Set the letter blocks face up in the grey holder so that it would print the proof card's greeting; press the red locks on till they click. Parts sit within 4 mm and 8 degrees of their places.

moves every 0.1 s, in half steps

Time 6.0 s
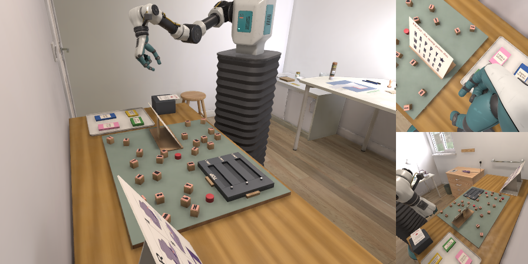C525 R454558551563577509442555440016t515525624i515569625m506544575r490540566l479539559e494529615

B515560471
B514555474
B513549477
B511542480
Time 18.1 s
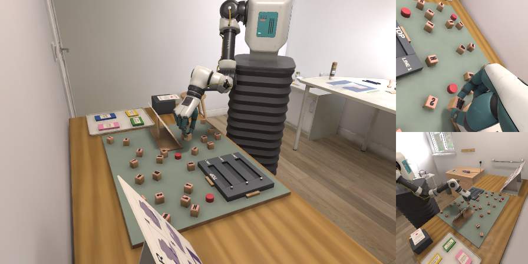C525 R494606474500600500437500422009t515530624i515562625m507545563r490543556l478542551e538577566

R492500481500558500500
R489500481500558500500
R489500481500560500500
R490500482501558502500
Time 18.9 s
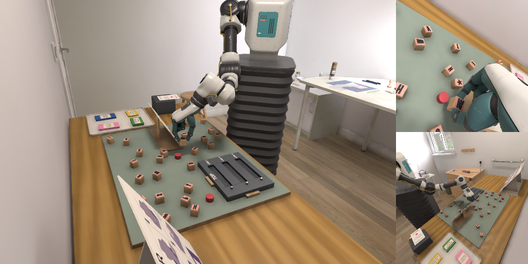C525 R490607467500600500402500480009t515530624i515562625m507545563r490543556l478542551e540565548

R496498495500520500500
R500498497500512500500
R501498502500506500500
hold
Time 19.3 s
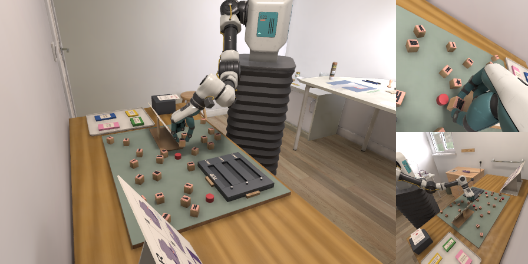C525 R489608466500600500400500491009t515530624i515562625m507545563r490543556l478542551e539562545

hold
R503496500
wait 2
B499500504
B496501517
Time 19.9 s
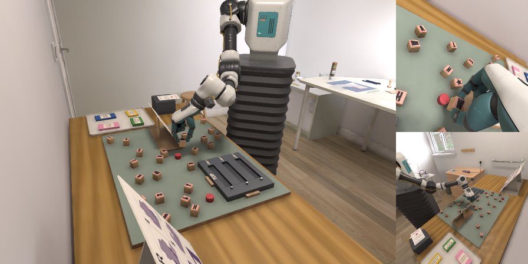C525 R490608465500600500401500490009t515530624i515562625m507545563r490543556l478542551e539562545

R503496503 B491501534
B487501551
B484501562
B482501568
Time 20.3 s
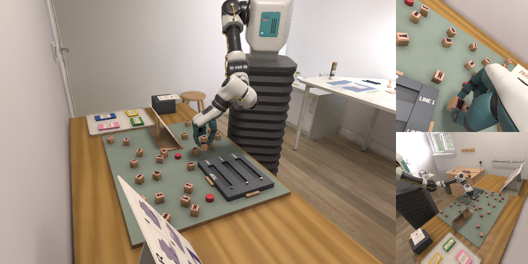C525 R509608459500600500403500477009t515530624i515562625m507545563r490543556l478542551e548562544

B482501568
B484501562
B488501550
B492501534
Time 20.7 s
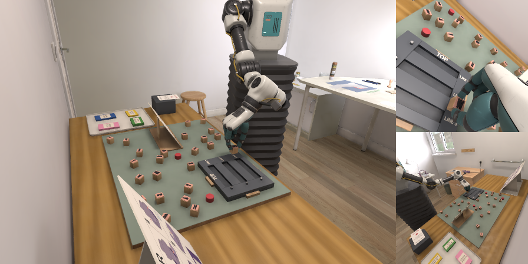C525 R536607454500600500408500460009t515530624i515562625m507545563r490543556l478542551e559562544

B496501516
hold
hold
hold
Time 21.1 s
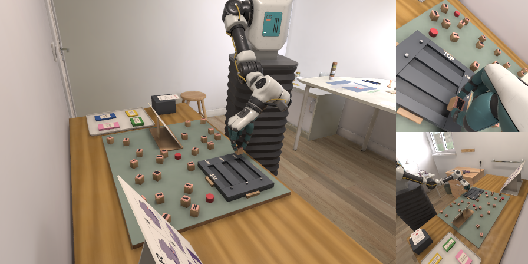C525 R540608453500600500409500458009t515530624i515562625m507545563r490543556l478542551e561562544

hold
hold
R507498499502500499500
R512500495502502496500
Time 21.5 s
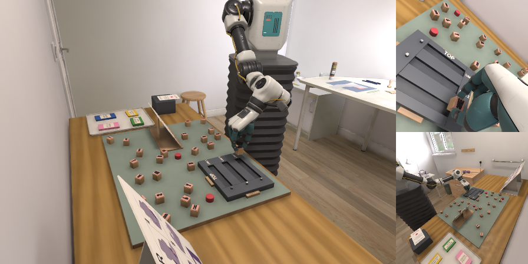C525 R541608453501600501409501458009t515530624i515562625m507545563r490543556l478542551e561562544

R510502494
R506506498502500499500
R503512500t503514496i502488496
R501516502
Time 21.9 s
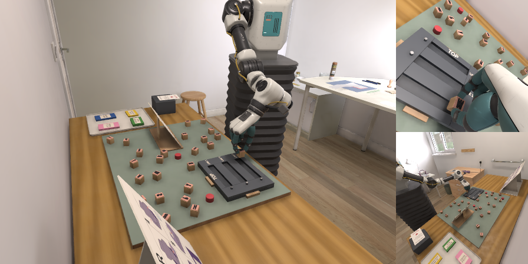C525 R542611452502600502409503458009t516530624i516562625m507545563r490543556l478542551e561560542

R500512503
hold
R503498503
Rt500513496
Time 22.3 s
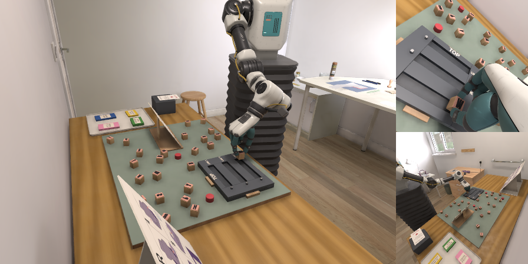C525 R542612452502600502409502458009t516530624i516562625m507545563r490543556l478542551e561560542

hold
R500500503500498500500
R500506506500494500500
R500510506500492500500
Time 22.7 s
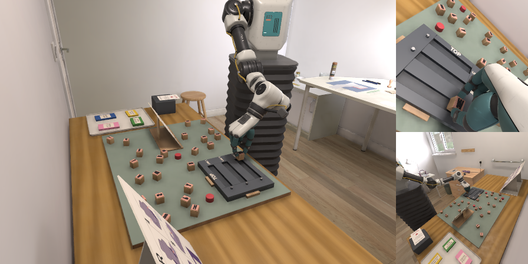C525 R542613452502600502410503456009t515530624i516563625m507545563r490543556l478542551e561561543

R501510504
R500508503
R500508506
R500506506
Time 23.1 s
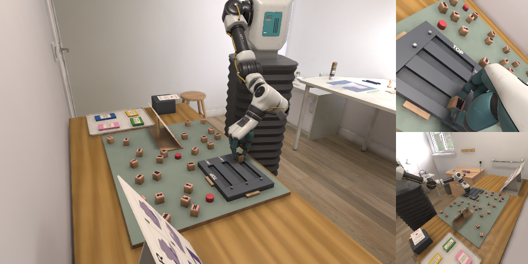C525 R541615453502600502411503455009t515530624i516563625m507545563r490543556l478542551e561562544

R500504506
R501500504
R501498504
hold
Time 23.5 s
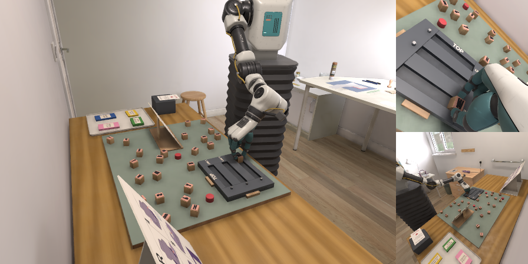C525 R541617453502600502411503455009t515530624i516563625m507545563r490543556l478542551e560562544

hold
hold
R501498502t501507498i501494498
R501500502t501500500i500499500
Rt500498500i500502500
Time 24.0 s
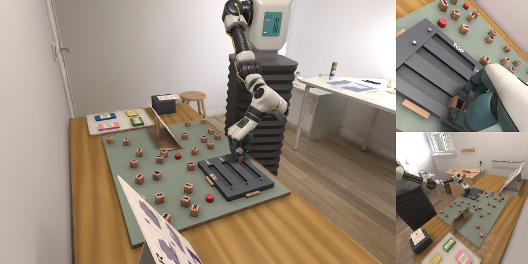C525 R541617453502600502411503455010t516529624i516563625m507545563r490543556l478542551e560562544

Rt500497500i500503500
R503488503
R503478503
R503468503i500502500m500499505r500499502l500499501
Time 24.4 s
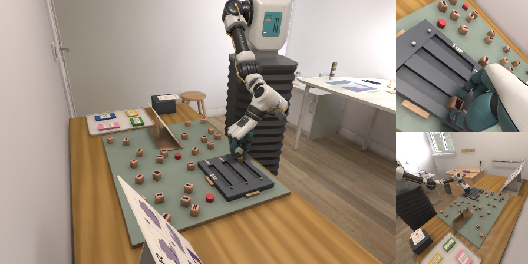C525 R541615453502600502411503455014t516527624i516566625m507545563r490543556l478542551e561562545

R500464503t500499500m500498507r500498506l501498505
R496472514501504502500m500498508r500499505l500498504
R488482526500506500500i499501500m500500503r500499503l501498506
R478488545500510500500m500500502r500498504
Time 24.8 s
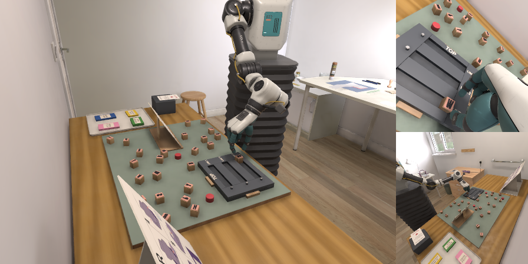C525 R540610455502600502410503457015t515526624i515568625m507543571r490541561l478539555e561564546

R470488560498514501500m500500502l501500504
R463488574498518501500l500500502
R458490583500522503500m500500502r500500502
R453494587501522502500m499501502r500501501
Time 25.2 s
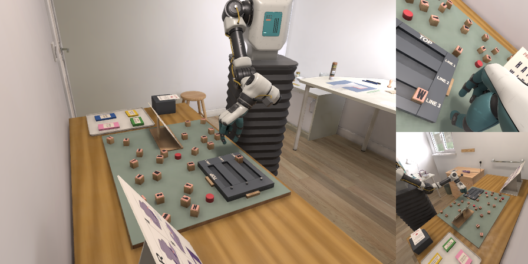C525 R532609469501600501405502468015t515526624i515569625m507543573r490539565l478539559e558573557

R455496586501522502500r500501501
R455498586500522500500r500501501
R457502585498522501500
R458504578500520503500
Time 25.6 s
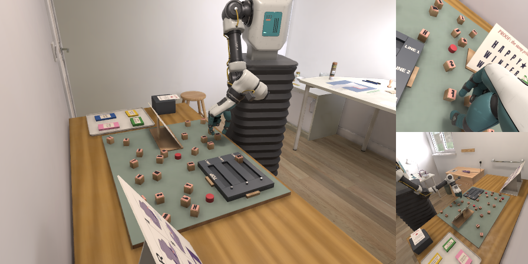C525 R523609487501600500402501483016t515526624i515569625m506543574r490540566l478539559e553580569

R465504570501518502500
R473502555501514502500
R480502541501510502500
R485502529501508502500
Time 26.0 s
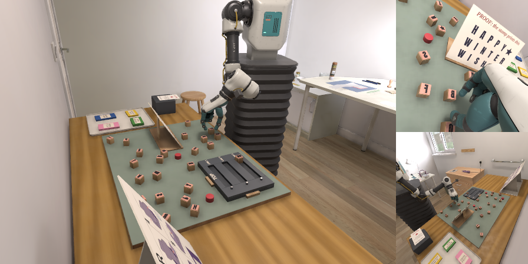C525 R517610498500600500400500493016t515526624i515569625m506543574r490540566l478539559e548583577

R492500518
R498498510500502500500
hold
hold
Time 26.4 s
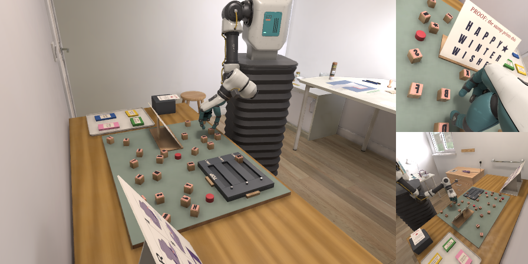C525 R515610501500600500400500495016t515526624i515569625m506543574r490540566l478539559e547583579

hold
hold
hold
R502498499
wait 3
B499502496
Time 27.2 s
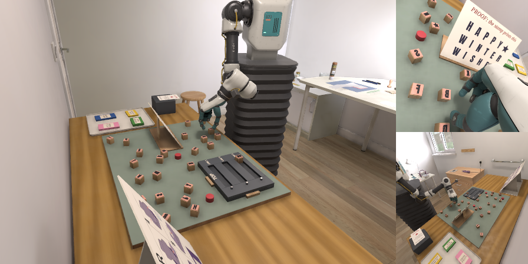C525 R515611500500600500400500495016t515526624i515569625m506543574r490540566l478539559e547583579

B496509484
B491519466
B487528450
B484534439
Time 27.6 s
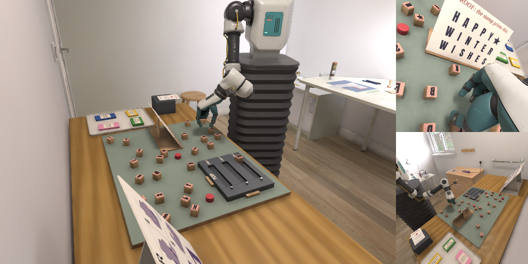C525 R512611510501600500400501504016t515526624i515569625m506543574r490540566l478539559e551583586

B483538432
B483538432
R497500497 B485535438
B487528450
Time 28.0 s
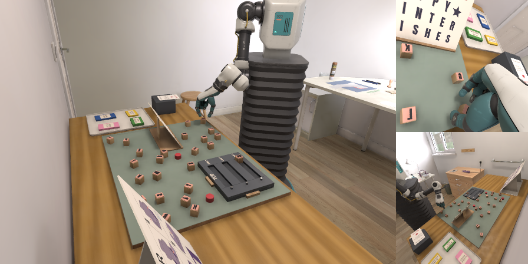C525 R511610536500600500403500523016t515526624i515569625m506543574r490540566l478539559e563583602

B491519465
B496509483
hold
hold
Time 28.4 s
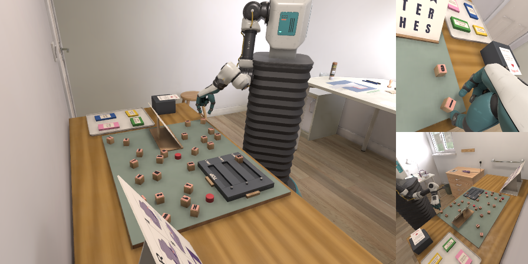C525 R512610544500600500404500529016t515526624i515569625m506543574r490540566l478539559e567583607

hold
hold
hold
hold
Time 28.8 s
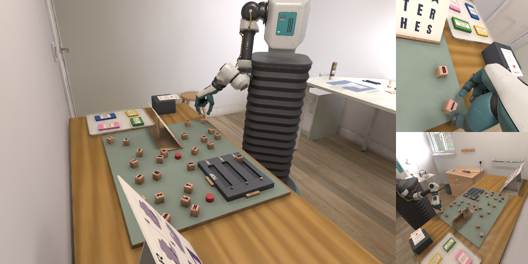C525 R511611543500600500404500529016t515526624i515569625m506543574r490540566l478539559e567583607

hold
hold
hold
hold
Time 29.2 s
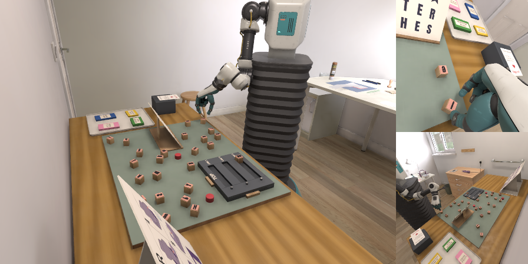C525 R511611543500600500404500529016t515526624i515569625m506543574r490540566l478539559e567583607

R500502503
R498510507500502500500
R497518508
R498522504
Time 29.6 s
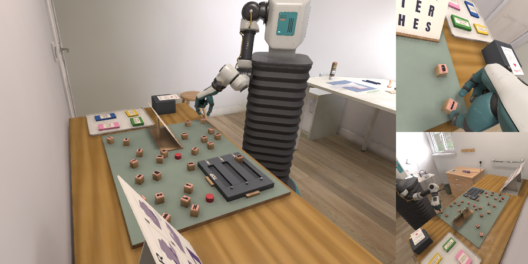C525 R510612544500600500405500530016t515526624i515569625m506543574r490540566l478539559e566584608

R498528501
R501532502t499503500i500496500
R501526502
R503514500i500496500
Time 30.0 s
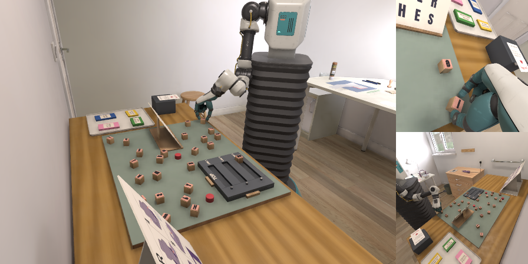C525 R510619544500600500405500530012t515528624i515567625m506543574r490540566l478539559e567584609

R502504499t500503501i500496500
Ri500496500
Rt500498500i500498500
Rt501504499i501495499r500500499
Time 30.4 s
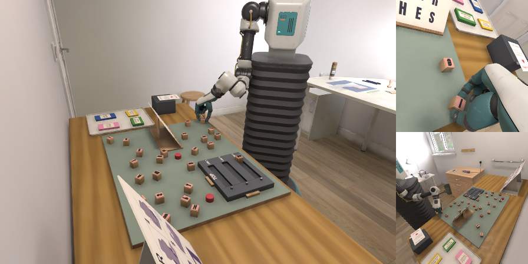C525 R510620544500600500405500530011t515528625i515564626m506543574r490540566l478539559e567584609

R503490500t501510497i501490497m500500497r500500497l501501498
R503478500t502515496i502487496
R503462500m500500497r500500497l501501497
R502452499t501514496i502487496m500500497r500500497
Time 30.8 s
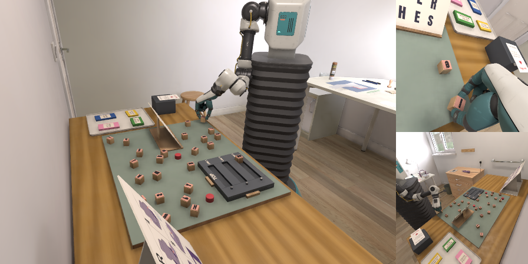C525 R510618544500600500405500530009t515530624i515563625m506544571r490540563l479540557e566584609

R502454487501494502500m500500497l500500498
R502462475501486502500m500500497r500500497l500500498
R503474461500478500500m500500497l500500498
R504482452500472500500
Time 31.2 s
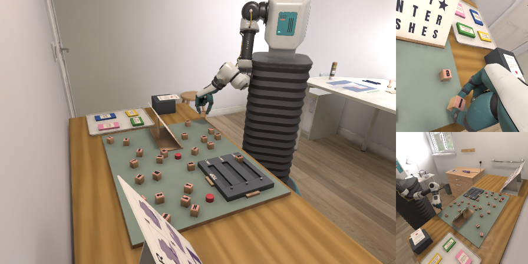C525 R510609540500600500402500521008t515530624i515563625m506544568r490540560l479540554e566583605

R503490458500476500500m500500497r500501497l500501498
R504494471500482500500
R502498487m500500497l500501498
hold
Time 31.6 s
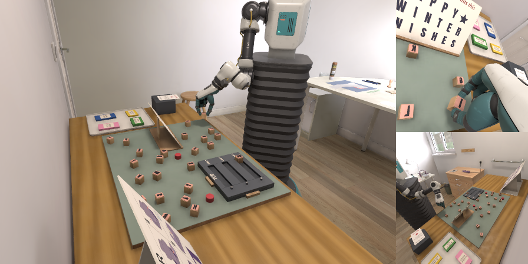C525 R510608533500600501400500508009t515530624i515563625m506544564r490541557l478541552e567582601

R500496500498500501500m500501498r500501499l500501499
hold
hold
Rr499501499 B502499503
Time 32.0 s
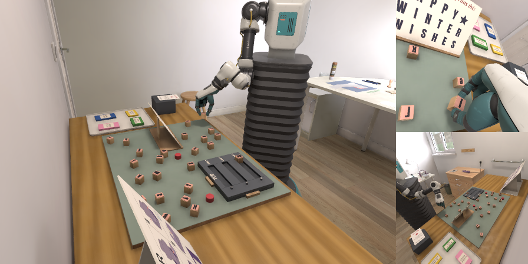C525 R510608533500600500400500508009t515530624i515563625m506545563r490542556l478542551e567582602

B508496513
B517491528
B526487543
B535484556
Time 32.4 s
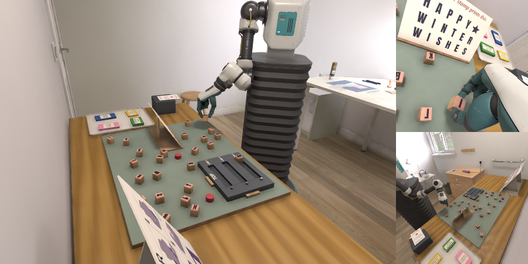C525 R512608521500600500400500501009t515530624i515563625m506545562r489543556l478542551e563582593

B541481566
R503500495 B545480572
B547479576
B547479575
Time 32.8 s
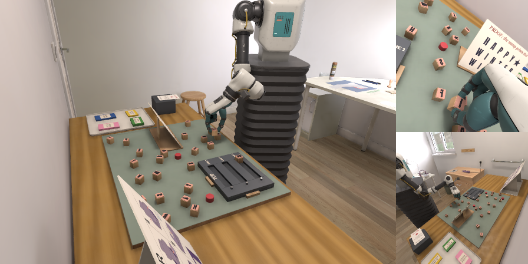C525 R522608485500600500402500481009t515530624i515563625m506545562r489543556l478542551e558582566

B544480571
B540482565
B534485557
B526488543
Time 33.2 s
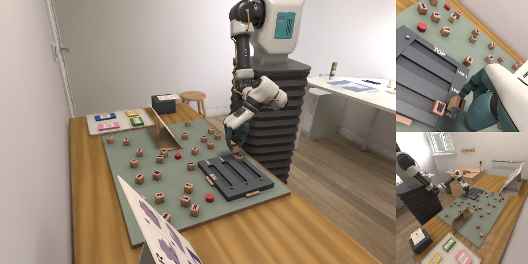C525 R537609457500600500407500464009t515530624i515563625m506545562r489543556l478542551e559582541

B518492529
B508496514
hold
hold
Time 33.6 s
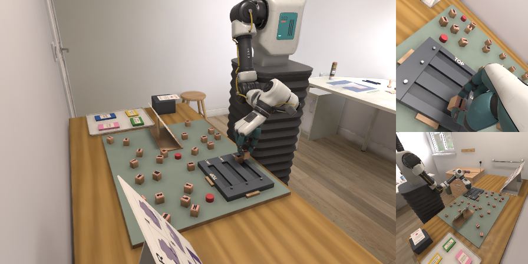C525 R545609446500600500410500457009t515530624i515563625m506545562r489543556l478542551e560582535

hold
hold
hold
hold
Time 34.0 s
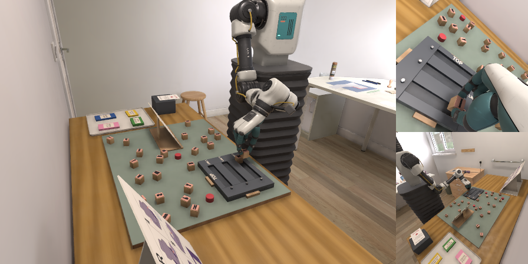C525 R544608447500600500409500457009t515530624i515563625m506545562r489543556l478542551e559582534

hold
hold
hold
R500506506
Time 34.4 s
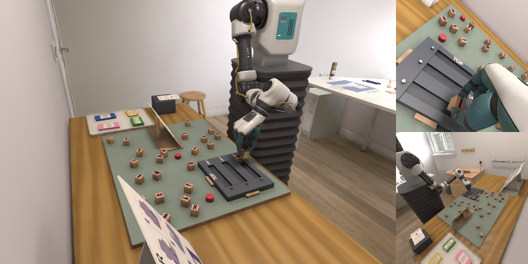C525 R544608447500600500409500458009t515530624i515563625m506545562r489543556l478542551e559582534

R497516508497500500500
R495522507
R498520504
R501512502
